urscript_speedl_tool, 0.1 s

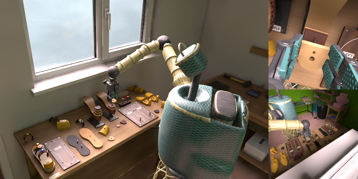R -99 965 1470, 0 100 0, 74 0 67, 47. Base. Camera 1151, 4 51 86, 100 -7 0

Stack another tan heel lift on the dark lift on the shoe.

speedl(in_tool([0.021, -0.003, 0.019, 0.00, 0.00, 0.00]), a=5)
rq_move(170)
set_base([0.000, 0.000, 0.00])
